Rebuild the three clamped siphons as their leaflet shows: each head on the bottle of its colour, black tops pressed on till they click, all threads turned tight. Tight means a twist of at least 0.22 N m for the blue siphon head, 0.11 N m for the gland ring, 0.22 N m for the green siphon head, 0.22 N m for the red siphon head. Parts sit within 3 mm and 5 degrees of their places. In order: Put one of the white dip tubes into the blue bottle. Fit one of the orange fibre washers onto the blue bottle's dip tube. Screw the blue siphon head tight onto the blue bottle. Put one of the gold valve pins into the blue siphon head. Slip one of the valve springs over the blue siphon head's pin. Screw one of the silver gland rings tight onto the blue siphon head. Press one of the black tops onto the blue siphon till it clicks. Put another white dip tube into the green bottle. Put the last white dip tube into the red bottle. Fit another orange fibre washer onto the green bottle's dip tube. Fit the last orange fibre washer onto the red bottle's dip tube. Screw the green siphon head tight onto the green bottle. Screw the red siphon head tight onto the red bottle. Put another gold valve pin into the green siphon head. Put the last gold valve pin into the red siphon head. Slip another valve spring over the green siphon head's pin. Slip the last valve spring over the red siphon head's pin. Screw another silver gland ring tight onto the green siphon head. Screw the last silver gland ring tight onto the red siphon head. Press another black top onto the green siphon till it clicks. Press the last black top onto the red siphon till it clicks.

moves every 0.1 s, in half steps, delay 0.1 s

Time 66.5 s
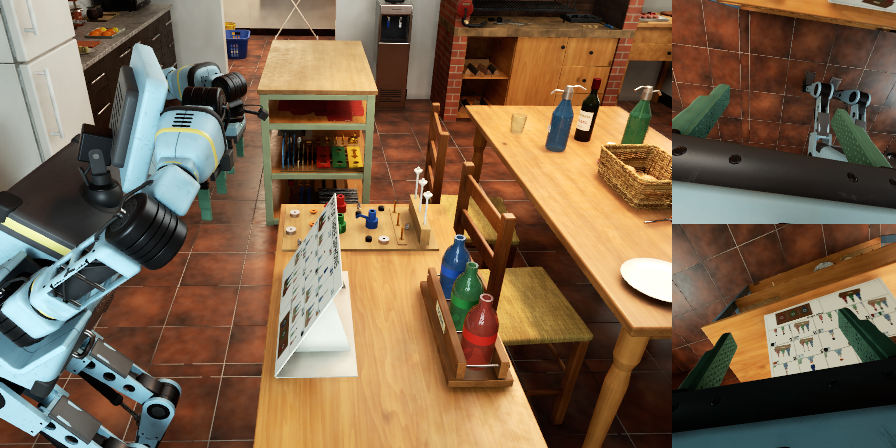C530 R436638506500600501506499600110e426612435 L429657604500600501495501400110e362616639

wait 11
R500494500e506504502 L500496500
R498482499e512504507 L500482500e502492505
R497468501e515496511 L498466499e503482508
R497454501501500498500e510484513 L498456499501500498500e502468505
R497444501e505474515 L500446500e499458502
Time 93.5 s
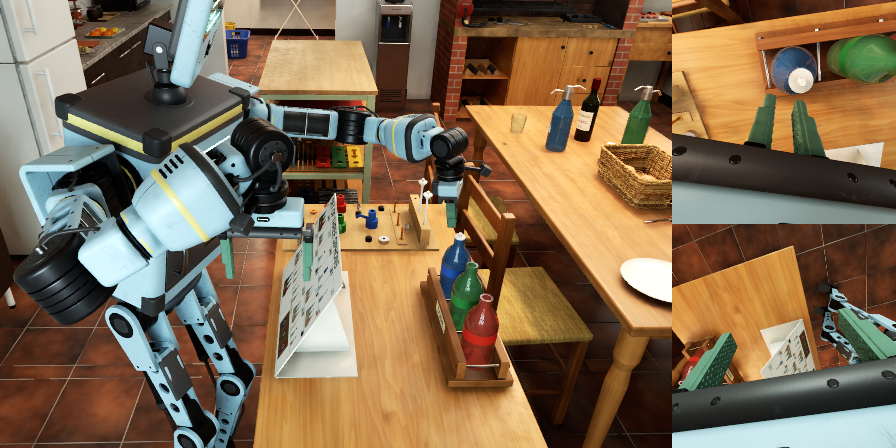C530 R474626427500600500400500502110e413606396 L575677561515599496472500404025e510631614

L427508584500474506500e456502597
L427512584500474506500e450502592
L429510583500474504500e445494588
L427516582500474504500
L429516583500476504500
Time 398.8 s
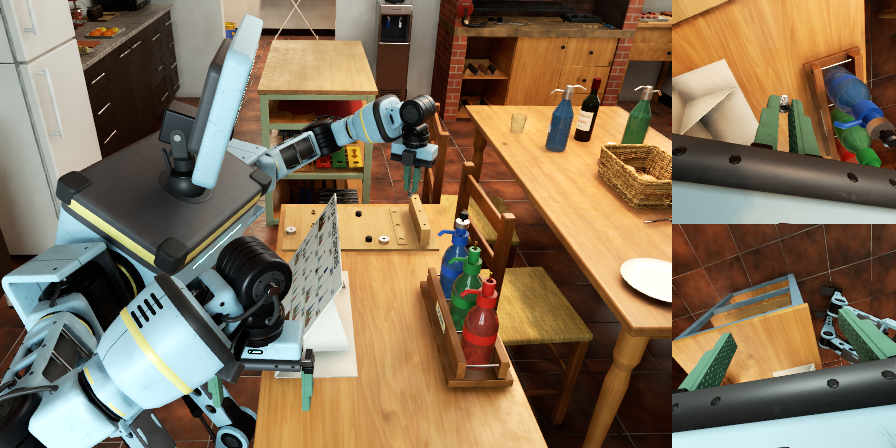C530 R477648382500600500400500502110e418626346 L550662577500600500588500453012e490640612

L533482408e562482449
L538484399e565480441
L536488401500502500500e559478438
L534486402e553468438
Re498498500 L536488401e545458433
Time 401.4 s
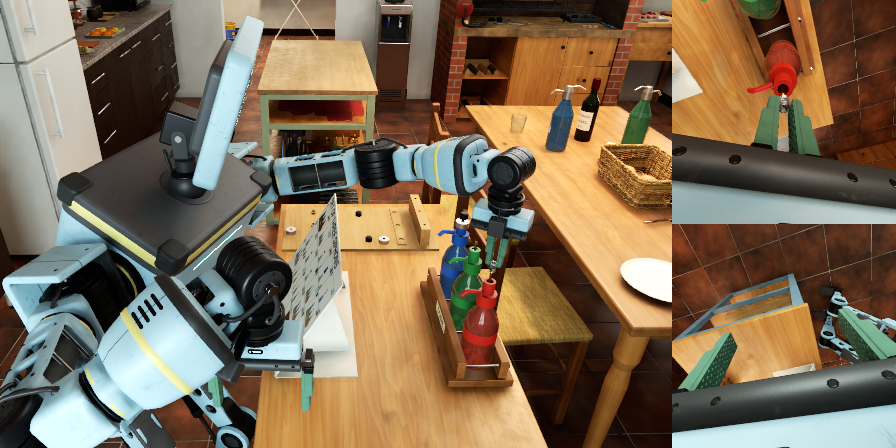C530 R477648382500600500400500502110e418626346 L585661491500600500588500452012e524625534

L500512500
L500512500
L500512500
L500510500
L500510500
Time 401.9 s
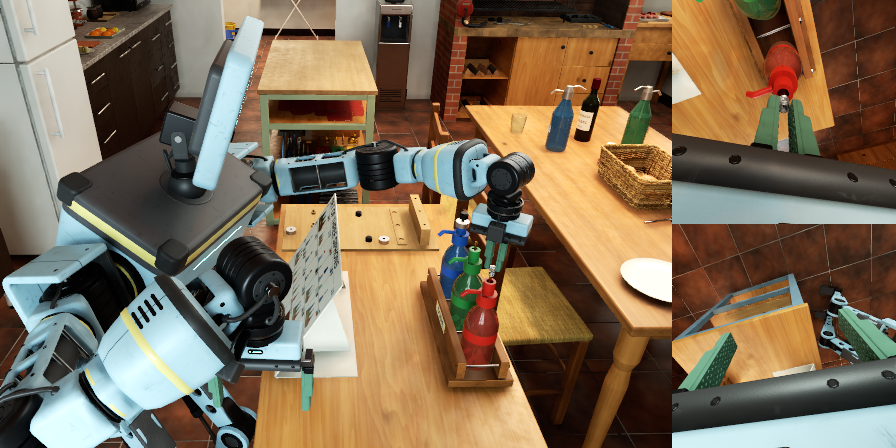C530 R477648382500600500400500502110e418626346 L585664491500600500588500452012e524626535

L500510500
L500510500
L500510500
L500510500
L500512500e500496504
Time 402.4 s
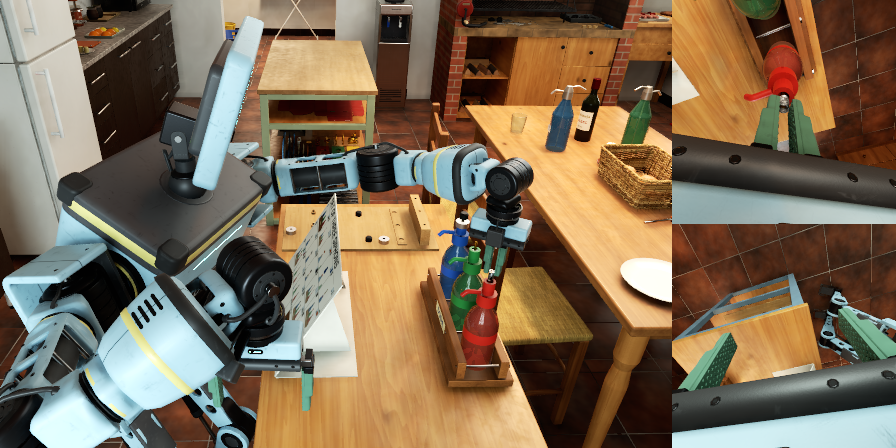C530 R477648382500600500400500502110e418626346 L585667491500600500588500452012e525628536

L500512500e500498504
L500510500
L500512500
L500510500
L500510500
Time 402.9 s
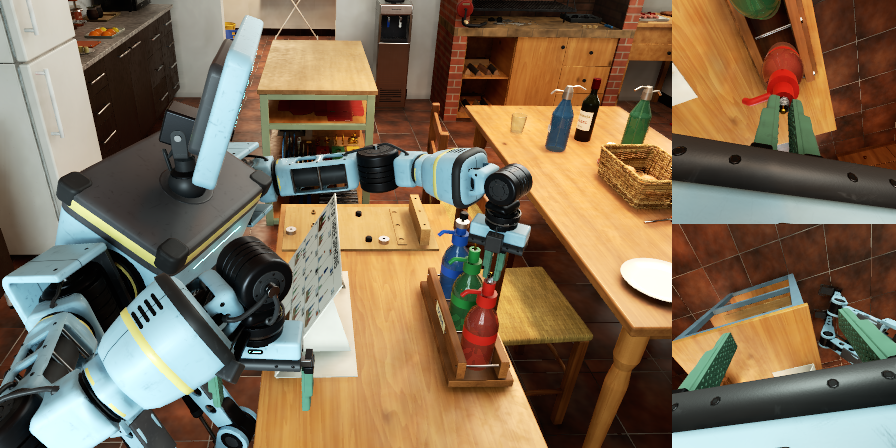C530 R477648382500600500400500502110e418626346 L585670491500600500588500452012e525628537

L500508500
hold
hold
hold
L500500500500500500512
hold
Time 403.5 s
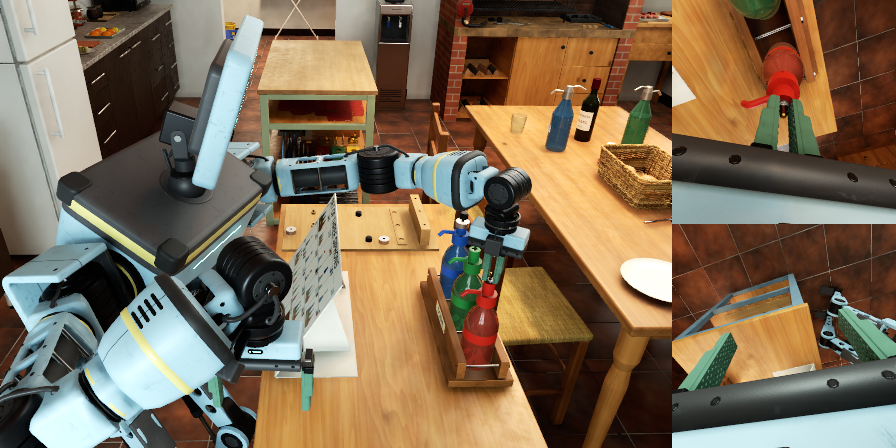C530 R477648382500600500400500502110e418626346 L585671491500600500588500452012e525629537

hold
hold
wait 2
L500474500
L500450504
L492442523500494500500
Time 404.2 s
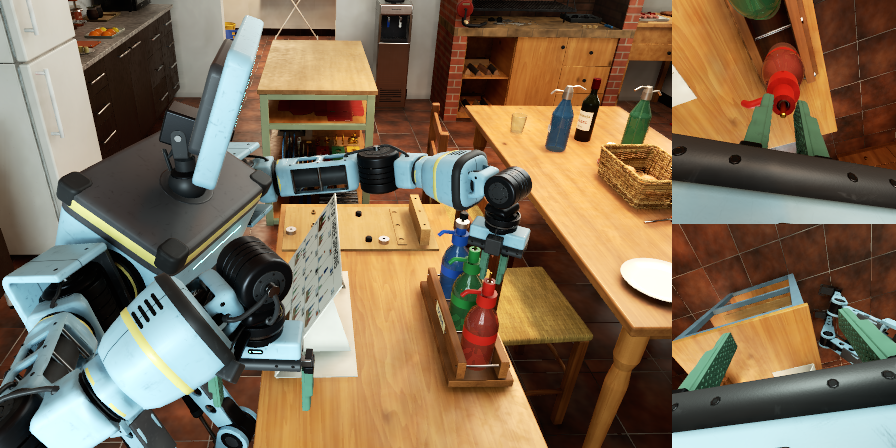C530 R477648382500600500400500502110e418626346 L585669491500600500588500452024e525628537

L482452549500488500522
L476468576500480500500
Re500502500 L468490596500476502500e491498612
L466504602498474502500
L466514602500472502500
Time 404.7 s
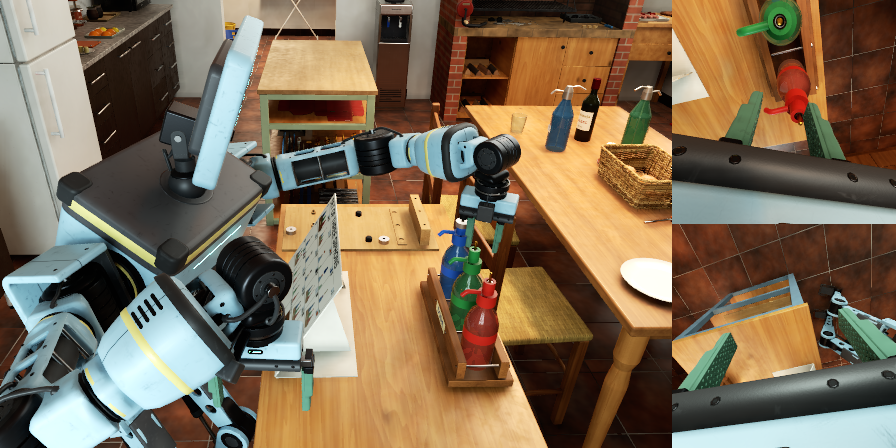C530 R477648382500600500400500502110e418626346 L579659509500600500594500466046e522625561

L466518600500472502500
L466526600500472502500
L466528598500474500500
L466530598500474500500e455518587
L466532596500472502500
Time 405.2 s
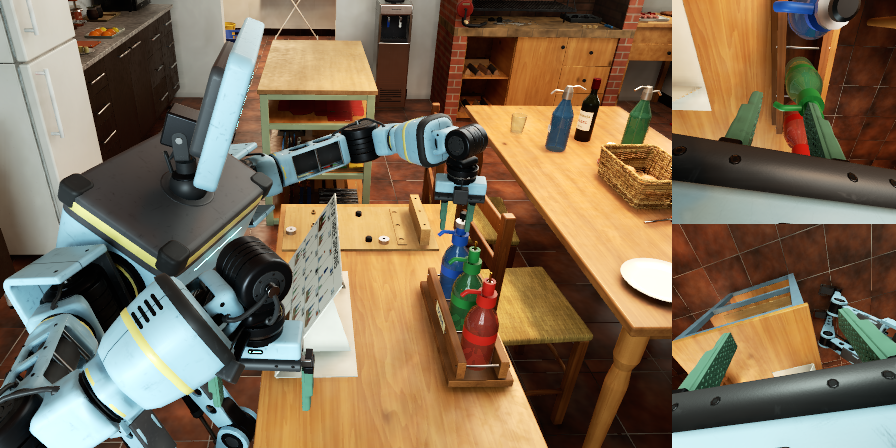C530 R477648382500600500400500502110e418626346 L570664533501600500599499489046e515630583

L468534596500472502500
L468540596500474502500
L468538596500474500500
L468540596500474500500
L469540592500474502500
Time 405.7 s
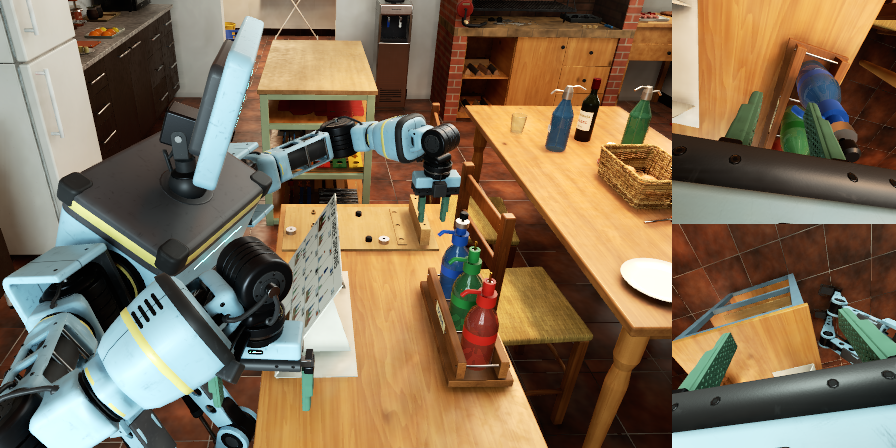C530 R477648382500600500400500502110e418626346 L561674560500600500599500515046e500636603

L471542590500474502500
L471544590500472500500
L469548590500472500500
L471548590500474500500
L473552588500474500500
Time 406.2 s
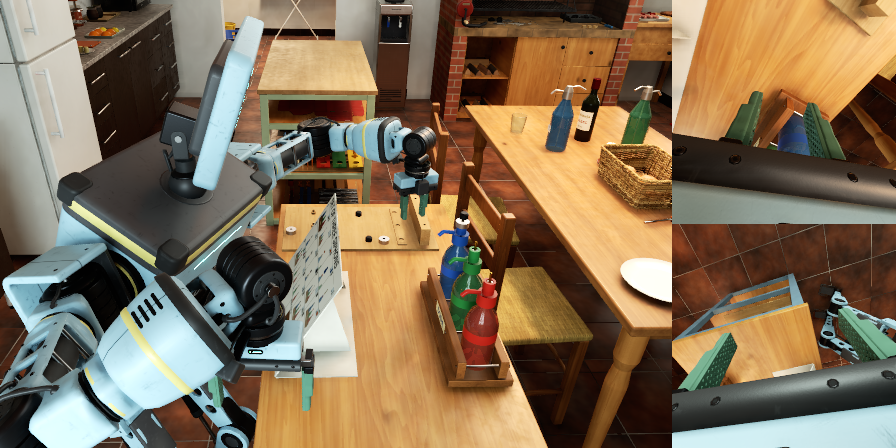C530 R477648382500600500400500502110e418626346 L552687587500600500591500542046e480642618

L471556588500472500500
L471556584500474500500e450510522
L471560584500474500500e456510519
L474564580500472500500e463508513
L476568576500472500500e471506510
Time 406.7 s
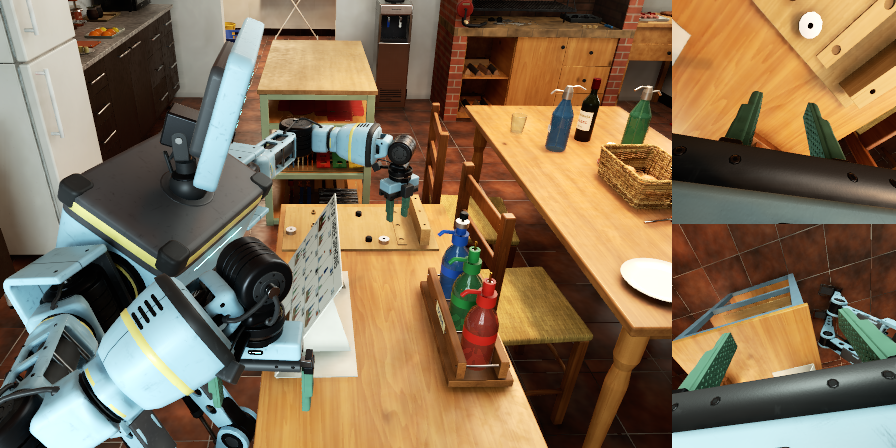C530 R477648382500600500400500502110e418626346 L544703611500600500577500563046e467644623

L479576565500474500500e483506507
L482576553500476500500e492502503
L489562533500486500500e500500502
L495544516e506502500
L500522504e506502498
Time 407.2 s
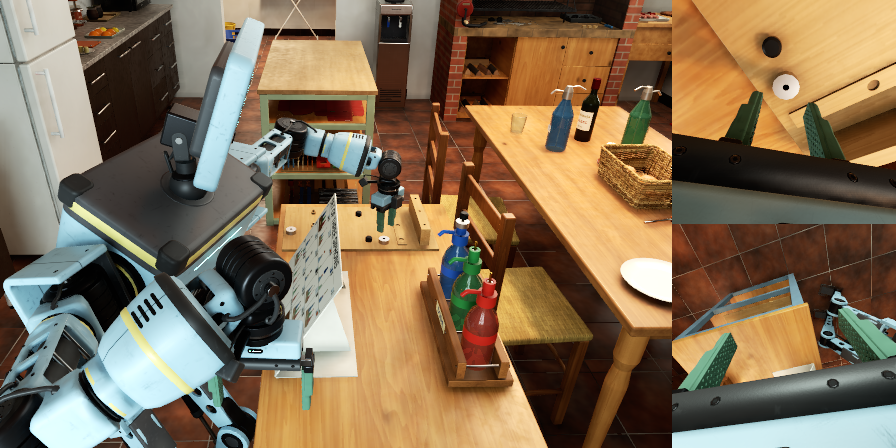C530 R477648382500600500400500502110e418626346 L539720625500600500564500577046e465645623

L500506500e502500500
L500500500e500500500
Le500500500
hold
hold
L500516500500498500500
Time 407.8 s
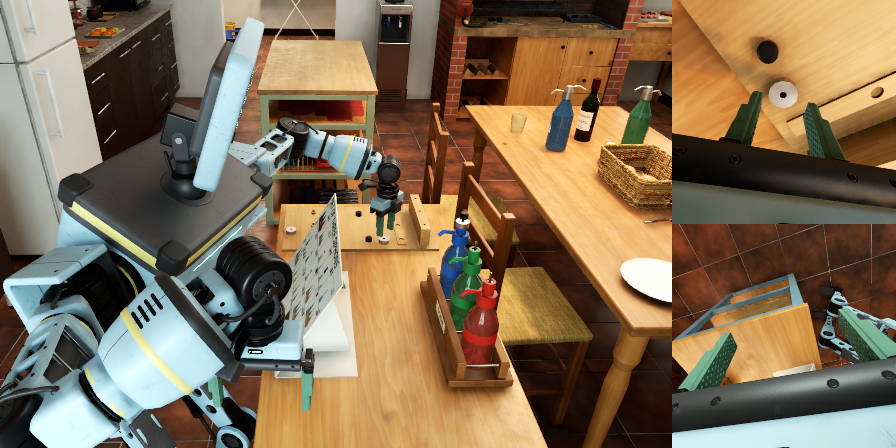C530 R477648382500600500400500502110e418626346 L539723625500600500564500577046e466645623

L500530500
L500530500
L500524500
L500520498
L500516500
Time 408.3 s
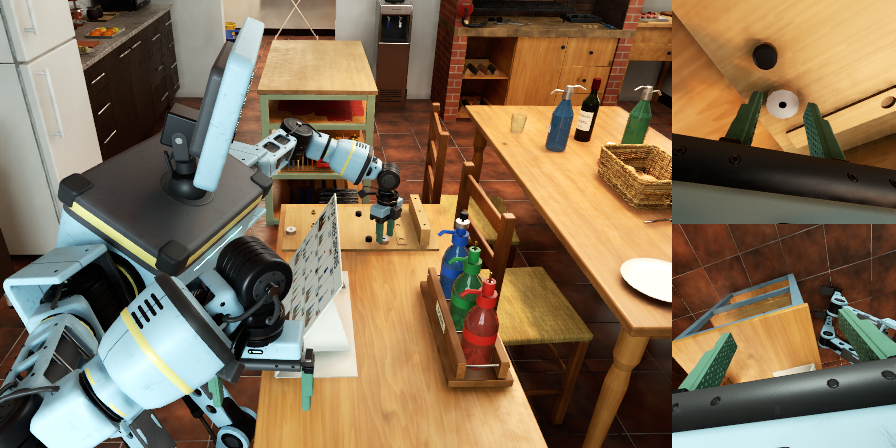C530 R477648382500600500400500502110e418626346 L539730625500600500563500577046e468645623

L500510500
hold
hold
L500500500500500500460
L500500500500500500460
L500500500500500500460
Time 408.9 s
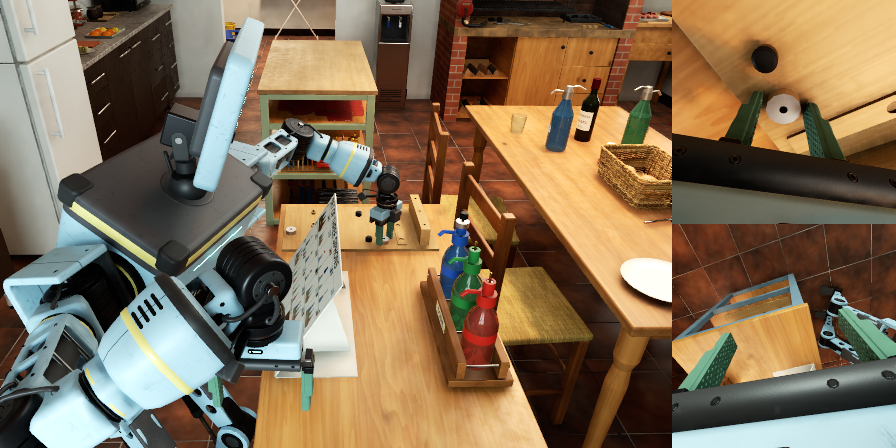C530 R477648382500600500400500502110e418626346 L539731625500600500563500577037e469645622

L500500500500500500467
hold
hold
L502470500
L504440498
L511418493500504500500
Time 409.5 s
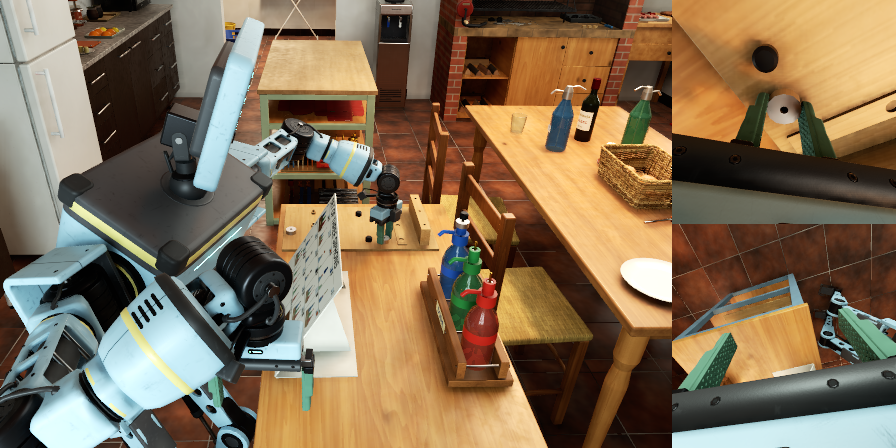C530 R477648382500600500400500502110e418626346 L539729625500600500563500577033e468645623

L518408481500508500500
L523410464500508500500
L526420446500506500500
L530430430502508502500
L528438420502508502500
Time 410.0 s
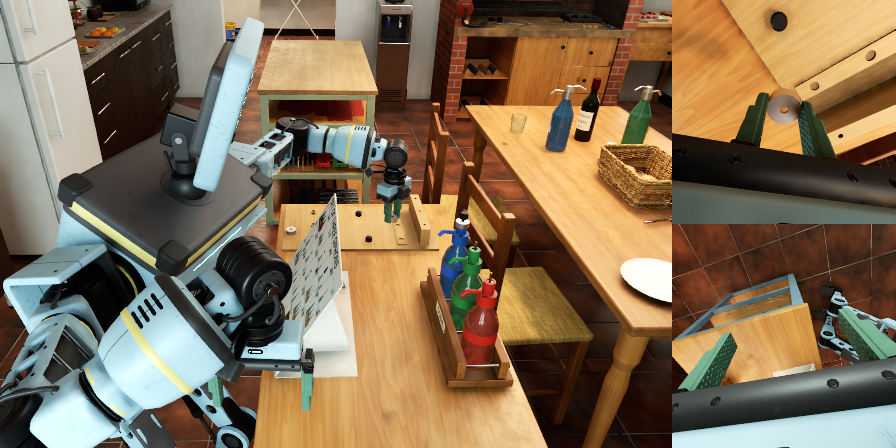C530 R477648382500600500400500502110e418626346 L545704616500600500568500574033e469644622

L527444414500514500500
L525448414498520500500
L525450414500522500500
L525450410500524500500
L525452410500524500500e554486472
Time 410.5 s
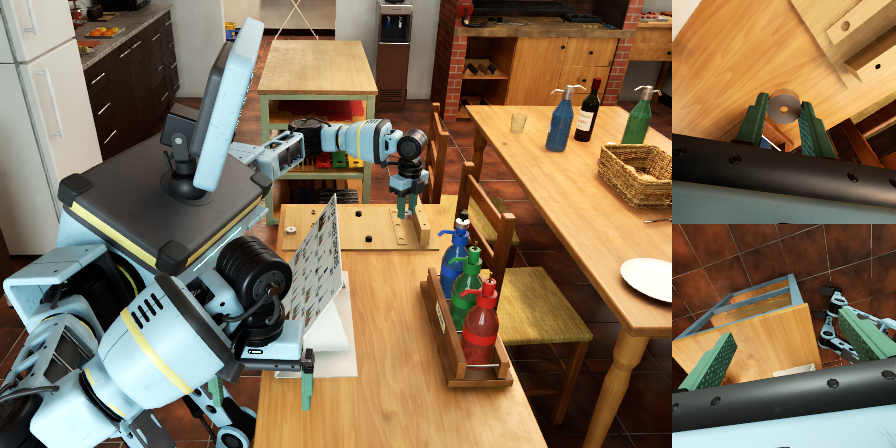C530 R477648382500600500400500502110e418626346 L552691595500600500577500563033e479643618

L527454412500522500500e559480467
Re498498502 L529454412500520500500e559476461
L529458412500520502500
L529454412500518500500
L531454410500516500500
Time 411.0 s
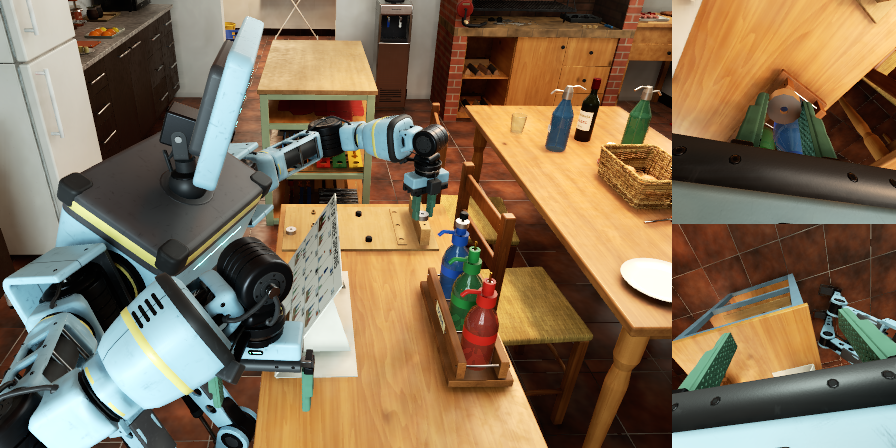C530 R477648382500600500400500502110e418626346 L559678570500600500589500546033e495638608

L533456410500512500500
L535458412500510498500
L537458413500508498500
L539458413e548470422
L543462411498492500500e545468415
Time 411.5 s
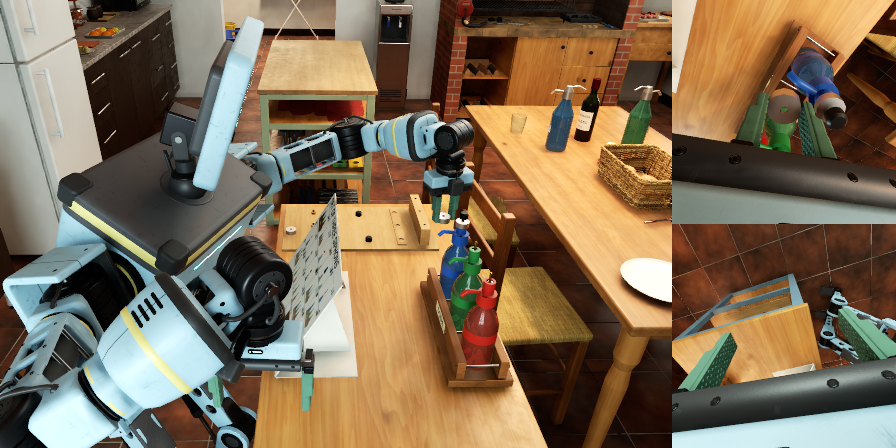C530 R477648382500600500400500502110e418625346 L570665544500600500594500535033e513630586

L547470413500480500500e541468407
L548486422500474500500
L545502433500476498500
L529520458500484498500
L513528483
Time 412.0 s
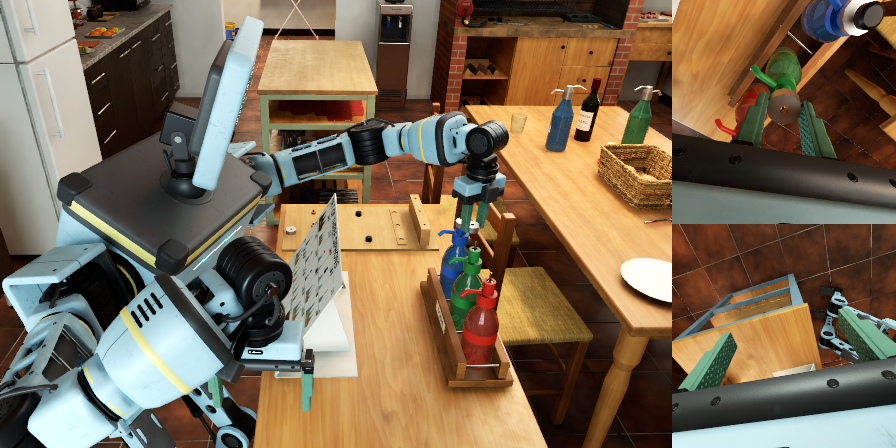C530 R477648382500600500400500502110e418625346 L582661523499600500586500551033e522626564

L506520498
hold
L500500500
hold
L500502500
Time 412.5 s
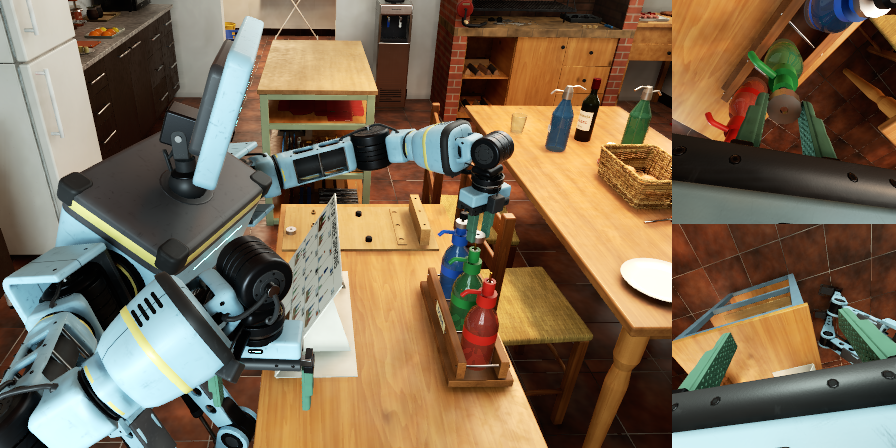C530 R477648382500600500400500502110e418625346 L583664522500600500585500552033e522627564

L500512500
L498522500
L500522500
L500520500
L500516500
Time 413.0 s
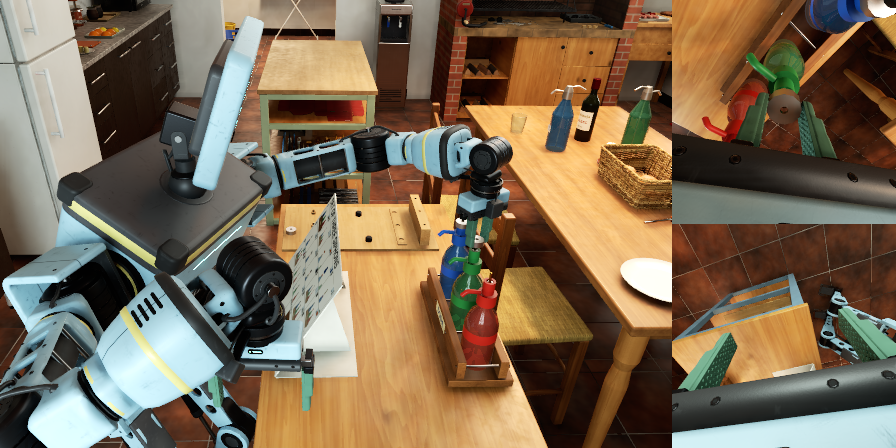C530 R477648382500600500400500502110e417625346 L583668522500600500585500552033e522629565

L500514500
L500514500
L500514500500508500500
L500508500500546500500
L500502500500586500500e502498498
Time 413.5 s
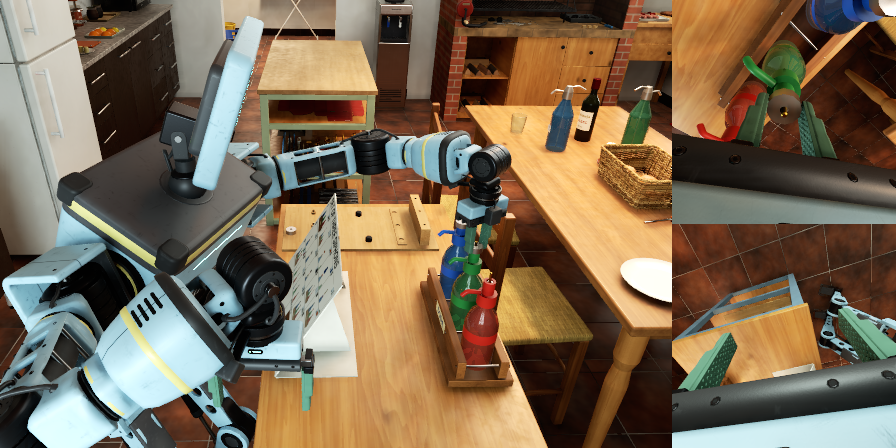C530 R477648382500600500400500502110e417625346 L583672522500600500586500550033e522631566

L500502500500606500500
L500502500500600500500
L500502500500564500500
hold
hold
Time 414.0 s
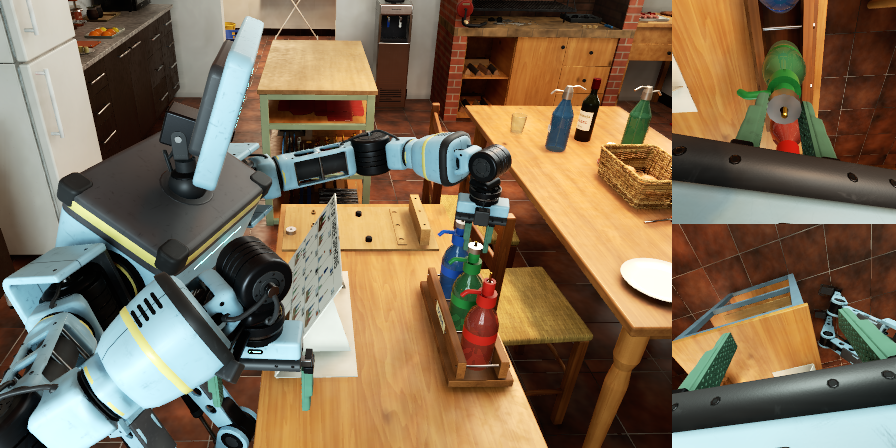C530 R477648382500600500400500502110e418625346 L583672522499600500597500475033e522631566

L500502500500500500500
L500502500500508498500
L500502500500546498500
L500502500500586498500e500496502
L500502500500604498500
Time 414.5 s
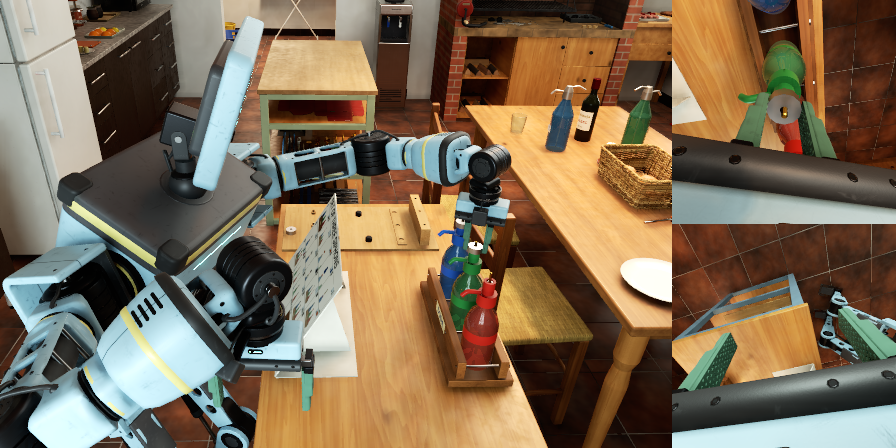C530 R477648382500600500400500502110e418625346 L583672522500600500591500459033e522632566

L500502502500610498500
L502502502500610498500
L502502502500608498500e502498500
L502502502500608498500
L502502502500608498500
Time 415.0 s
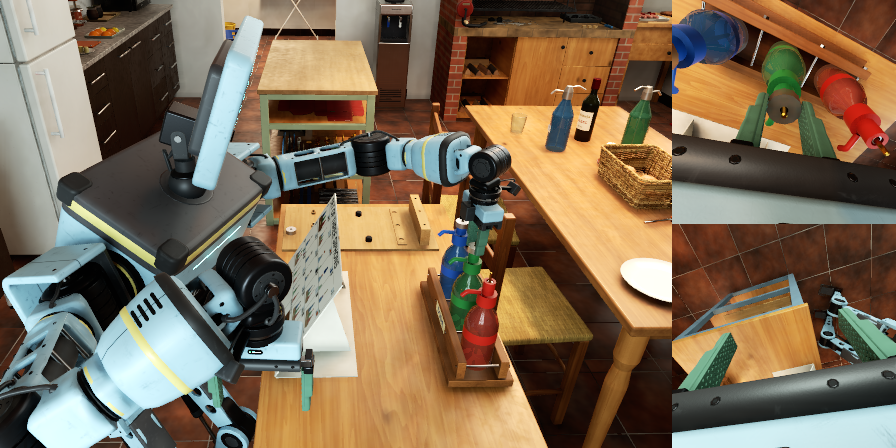C530 R477648382500600500400500502110e417625346 L583672522499600500514500401033e522631566

L502502502500610498500
L504502500500610498500e500498500
L504502500500610498500
L504502500500610498500
L504502500500610498500
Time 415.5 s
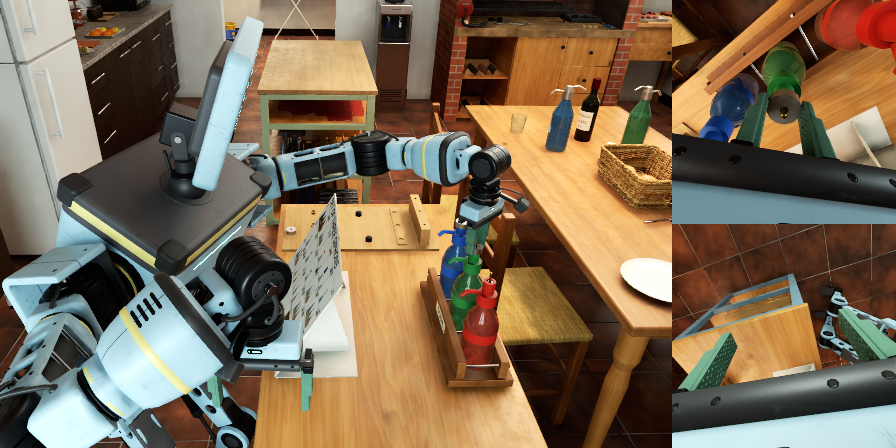C530 R477648382500600500400500502110e418626346 L583672522499600500417499444033e522632566

L504502500500608498500e500498500
L504502500500608498500
L504502498500608498500
L504502498500610498500e498498502
L504502498498608498500
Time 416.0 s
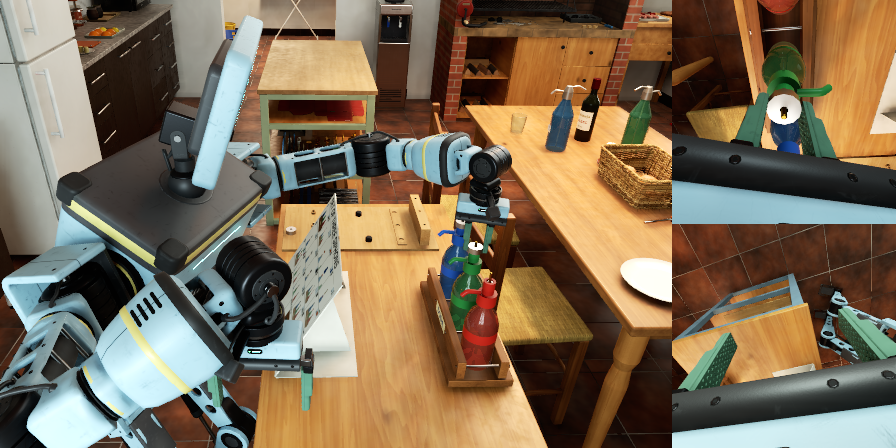C530 R477648382500600500400500502110e417625346 L583672522499600500406499533033e522632566

L504502498500610498500
L502502498498610498500
L502502498498608498500e498498506
L502502496498608498500
L502502498498610498500
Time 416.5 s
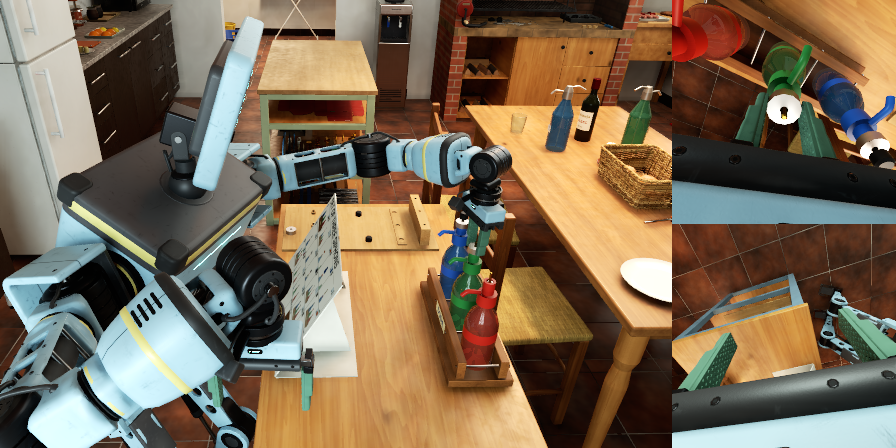C530 R477648382500600500400500502110e418626346 L583672522499600500489500599033e522632566

L502502498498602498500
L500502498498564498500
hold
L502502498500504500500
hold
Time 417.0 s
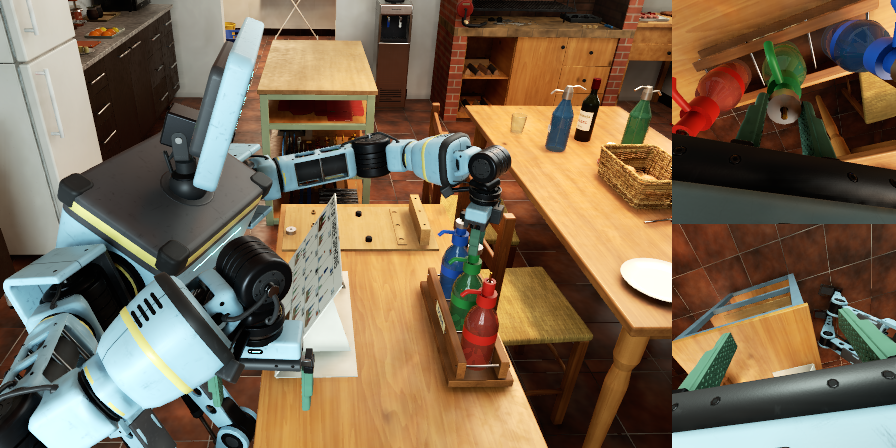C530 R477648382500600500400500502110e418626346 L583672522500600500547500589033e523633566

hold
L500502498498500500510
hold
hold
hold
